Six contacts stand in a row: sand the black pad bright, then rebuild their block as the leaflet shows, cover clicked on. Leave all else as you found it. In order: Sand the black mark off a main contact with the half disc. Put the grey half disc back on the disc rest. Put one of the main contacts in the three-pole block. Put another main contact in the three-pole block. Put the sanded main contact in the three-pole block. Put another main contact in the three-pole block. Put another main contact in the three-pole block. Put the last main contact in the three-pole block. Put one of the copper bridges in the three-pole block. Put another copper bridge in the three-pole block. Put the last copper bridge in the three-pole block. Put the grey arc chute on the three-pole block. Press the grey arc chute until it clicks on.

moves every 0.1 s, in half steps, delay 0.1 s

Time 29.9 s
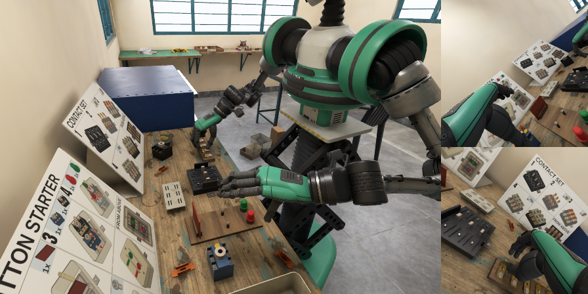C530 R487612440491600498405491469015t515532624i524562625m506562625r490540566l478539560e539589528 L517589342447584514581554479096t515512623i521394624m504394625r487393622l472396602e638579356

R501522502
R501522502t500503500i500497500m500497500
R500516500t500505500i500495500m500495500
R500510500t500505500i500495500m500495500
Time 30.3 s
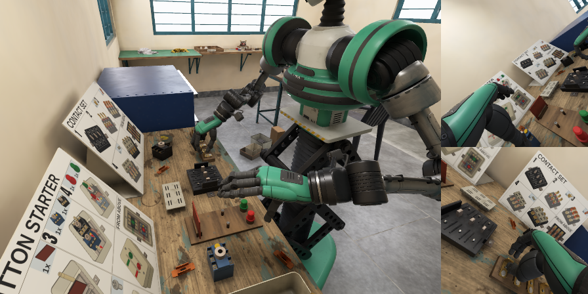C530 R487616441491600497405491469014t515532624i524561625m506562625r490540566l478539560e541589529 L517589342447584514581554479096t515512623i521394624m504394625r487393622l472396602e638579356

R500506500t500505500i500495500m500494500
R500504500t500505500i500495500m500495500
Rt500504500i500495500m500494500
Rt500505500i500495500m500498500
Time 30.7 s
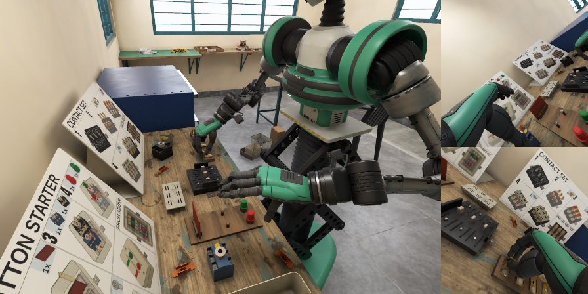C530 R487618441491600497405491469002t515538625i524555626m506555626r490540566l478539560e541589529 L517589342447584514581554479096t515512623i521394624m504394625r487393622l472396602e638579356

Rt500504498i499497499m500497498l501500499
Rt501511495i498495497m499495496r500500498l501501498
R500496500t502517493i498492496m499492495r500500497l501500497
R499472498498500501500t502517493i498492496l501500497e487496501
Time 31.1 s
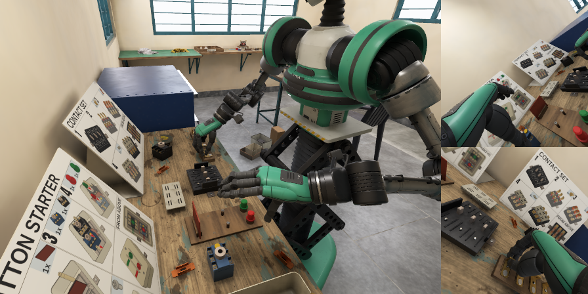C530 R487618441491600498405491469000t515539624i524553626m507553625r490540566l479539559e541589529 L517589342447584514581554479096t515512623i521394624m504394625r487393622l472396602e638579356

R497444488494500502500r500500497l501500497
R496438448483500507500r500500497
R494448403474500510500l500500498
R494468373485500510500r500500497l500500498
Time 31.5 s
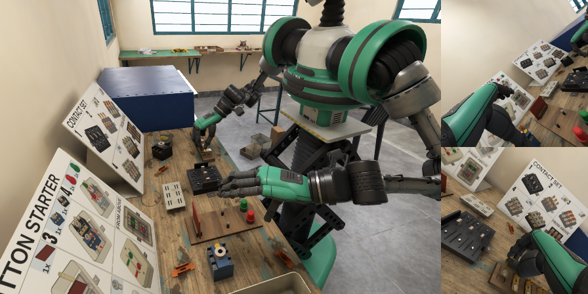C530 R486609436489599492406487470000t515540624i523553625m506553625r490540562l479539556e538589526 L517589342447584514581554478096t515512623i521394624m504394625r487393622l472396602e638579356

R492486363499498507500
R490502362512498497500r500501497l500501498e450494359
R486514374518498491500e436470368
R486524411518498491500e455468404 L500500500500502500500
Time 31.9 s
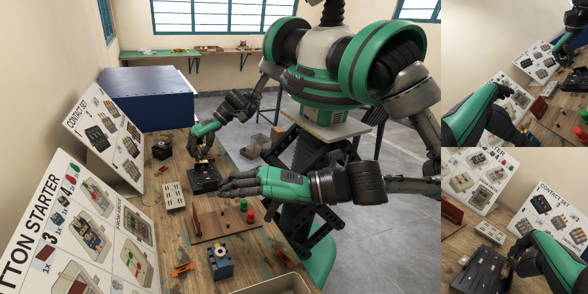C530 R484606408486598489406483469000t515540624i523553625m506553625r490540559l479539553e532593500 L517589342447584514581554479096t515512623i521394624m504394625r487393622l472396602e638579356

R491530450512500493500r500501498l500501499e483482442
R496522480505500496500 L501498502
R500508496501500497500
Rr499502499l500501499
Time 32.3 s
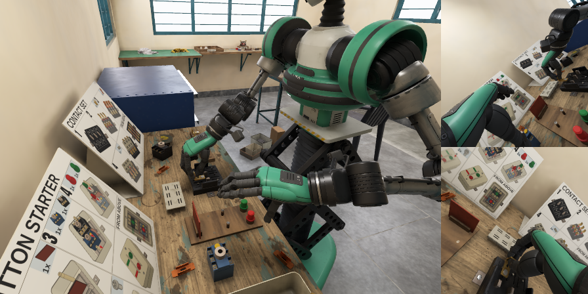C530 R482611395491600498406491468000t515540624i523553625m506553625r490541557l478541552e526588485 L517589342448584514581554478096t515512623i521394624m504394625r487393622l472396602e637579356

hold
hold
hold
hold
R498516501498498501500
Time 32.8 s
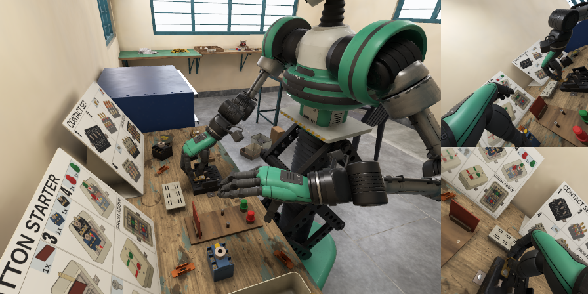C530 R483611395492600498406492468000t515540624i523553625m506553625r490543556l478542551e526588485 L517589342448584514581554478096t515512623i521394624m504394625r487393622l472396602e637579356

R498528501497496499500
R498522501499496498500
hold
Rt501515495
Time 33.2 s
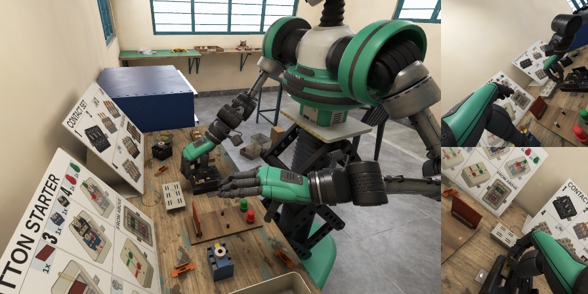C530 R482615395493600497406492466000t515540624i523553625m506553625r490543556l478542551e527589487 L517589342448584514581554478096t515512623i521394624m504394625r487393622l472396602e637579356

hold
hold
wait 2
R500504500
R500510500
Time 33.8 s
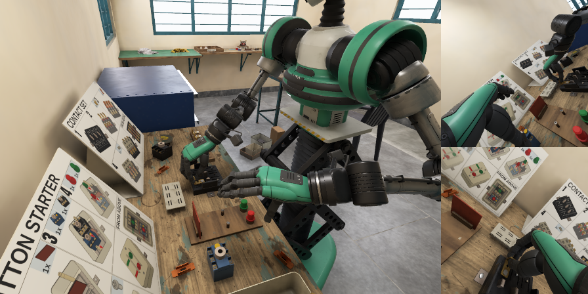C530 R482615395493600497406492466000t515540624i523553625m506553625r490543556l478542551e527589487 L517589342448584514581554478096t515512623i521394624m504394625r487393622l472396602e637579356

R500512500
R500510500503502501500
R500506500
R500502500500500500500
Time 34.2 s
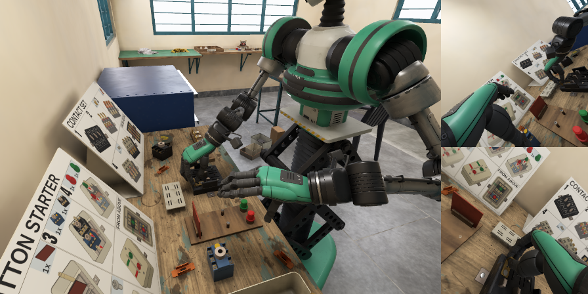C530 R482617395492600498406492466000t515540624i523553625m506553625r490543556l478542551e528589487 L517589342448584514581554478096t515512623i521394624m504394625r487393622l472396602e637579356

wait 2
R500500500t501508497i499496498m500497498
Rt499500500i500499500m500499500
R500498500t500499500i500501500m500501500
Rt500498500i500502500m500502500
Rt500498500i500502500m500502500
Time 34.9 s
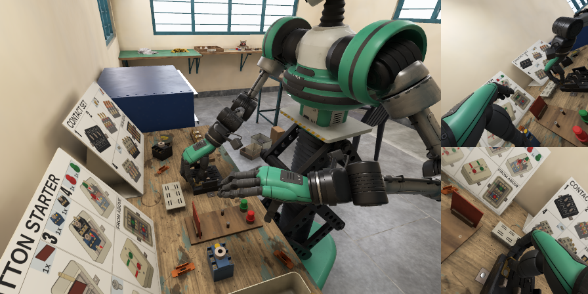C530 R482617395492600498406492466000t515539624i524554626m506554625r490543556l478542551e528589487 L517589342448584514581554478096t515512623i521394624m504394625r487393622l472396602e637579356

Rt500497500i500503500m500503500
Rt500493500i500506500m500506500r500499504l500499503
Rt500491500
Rt500491500m500504500r500498507l501498506
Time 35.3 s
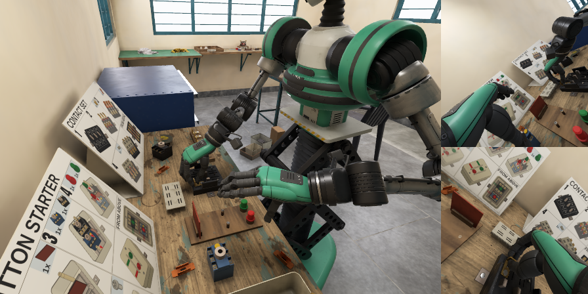C530 R482617395492600498406492466006t515537624i524558625m506558625r490543556l478542551e527589487 L517589342448584514581554478096t515512623i521394624m504394625r487393622l472396602e637579356

R501496502t500497500l501499503
R501478508497500503500t500501500r500501503l500500503
R502460521492500507500r500500502l500500502
R505462561483502517500r500500502
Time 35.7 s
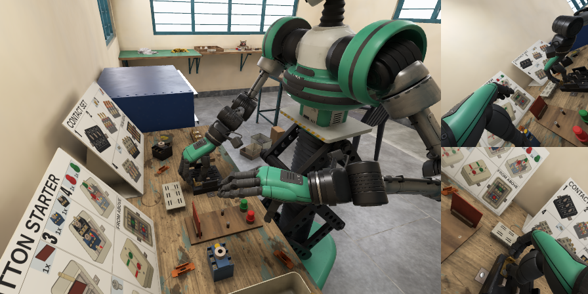C530 R482615396492600497406491466017t515530624i524562625m506562625r490541563l478540557e527589487 L517589342448584514581554478096t515512623i521394624m504394625r487393622l472396602e637579356

R509474602475502523500r500499503e525514637
R510486627474502521500r500500501l501500501e534502665
R507490631477502513500r500499501e537482662
R504494628492502501500e529464641
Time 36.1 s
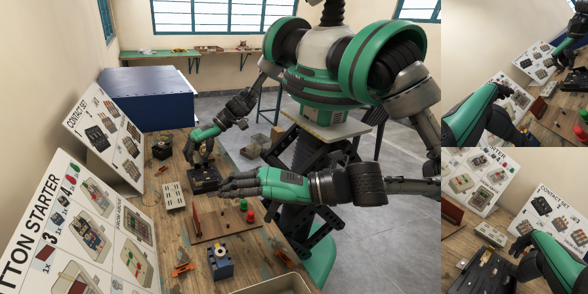C530 R483609413478596482409473470015t515531624i524562625m506562625r490541566l478540558e532591511 L517589342448584514581554478096t515512623i521394624m504394625r487393622l472396602e637579356

R500498623506500489500l500499501e513450618
R499502615519500482500e500446591
R498508602526502479500e491450564
R499518572525502481500e490464534
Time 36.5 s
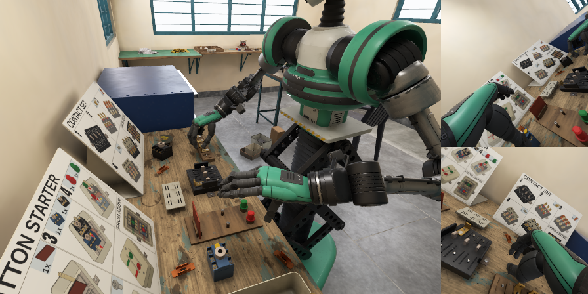C530 R483608439482597483407477470015t515531624i524562625m506562625r490540566l478539559e535582537 L518589342448584514581554478096t515512623i521394624m504394625r487393622l472396602e637579356

R498524544520500485500e493482514
R499518520512500493500e494496502
hold
hold
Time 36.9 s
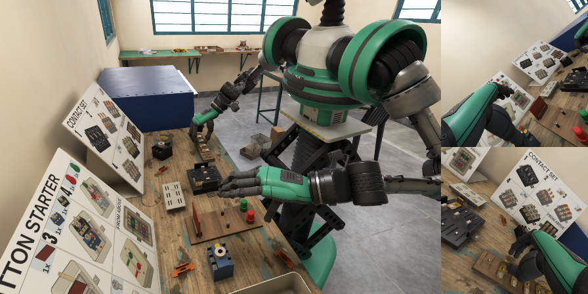C530 R483612450491600497405491469015t515531624i524562625m506562625r490540566l478539560e534577542 L517589342448584514581554478096t515512623i521394624m504394625r487393622l472396602e637579356

hold
hold
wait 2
R501510502
R499520503
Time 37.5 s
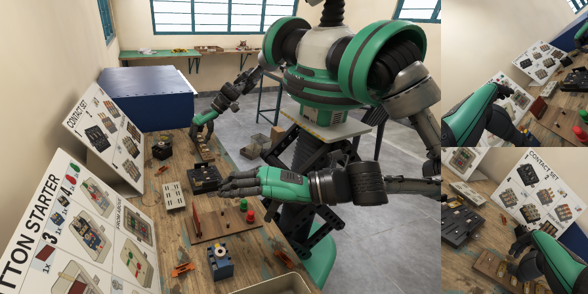C530 R483612450491600498405491469015t515531624i524562625m506562625r490540566l478539560e534577542 L517589342448584514581554478096t515512623i521394624m504394625r487393622l472396602e637579356

R499522503
R500520500t500502500i500497500m500497500
R500516500t500504500i500495500m500495500
R500510500i500495500
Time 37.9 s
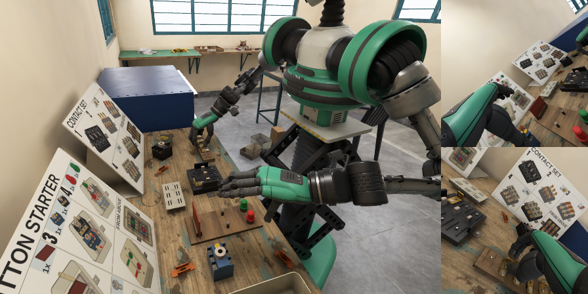C530 R483616451491600498405491469015t515532624i524561625m506561625r490540566l478539560e535578542 L517589342448584514581554478096t515512623i521394624m504394625r487393622l472396602e637579356

R500506500t500504500i500495500m500495500
R502504499499500498500t500504500i500495500m500495500
Rt500504500i500494500m500495500
R500500500t500504500i500496500m500499500
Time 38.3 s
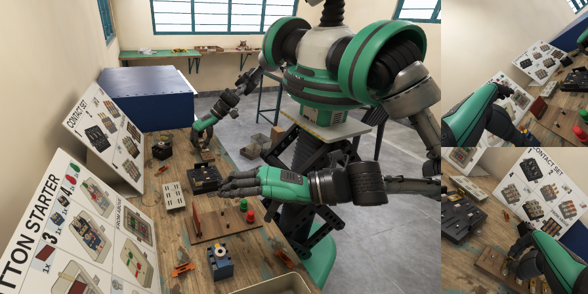C530 R483618451492600497405491469004t515536624i524555626m506555625r490540566l478539560e535578542 L517589342448584514581554478096t515512623i521394624m504394625r487393622l472396602e637579356

Rt500504500i500499499
Rt500502499i499496498m500497498
Rt501508497i498493497m499493497r500501498l501501498
Rt502514495i497489497m499490496r500500497
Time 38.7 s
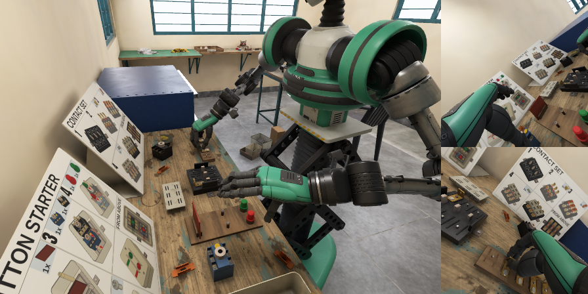C530 R483618451492600497405492469000t515539625i524554626m507555626r490540566l478539560e535578542 L517589342448584514581554478096t515512623i521394624m504394625r487393622l472396602e637579356

Rt502516494l501501497
Ri498490496m499491496r500500497
Rr500500497l501500498
Rr500500497l500500498
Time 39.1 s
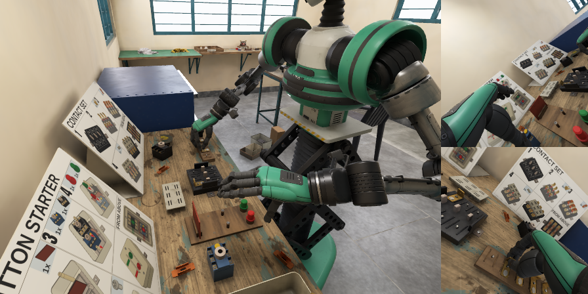C530 R483618451492600497405492469000t515540624i524552626m506553626r490540563l479540557e535578542 L517589342448584514581554478096t515512623i521394624m504394625r487393622l472396602e637579356

Rr500500497l500500498
R503496501
R503476501r500501497l500501498
R501454493499500503500
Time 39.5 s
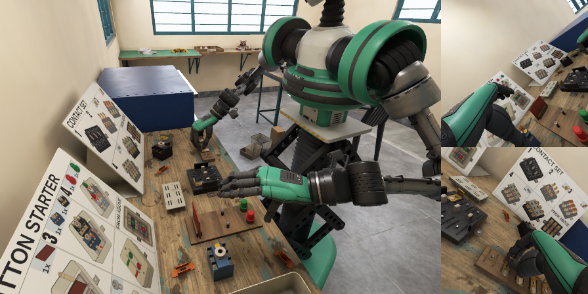C530 R483618451492600497405492469000t515540624i525552626m506553626r490540560l479540554e535578542 L517589342448584514581554478096t515512623i521394624m504394625r487393622l472396602e637579356

R497450460486500512500
R497460422473502519500r500501498l500501498
R494474395478502515500
R492480383490502508500e474548387
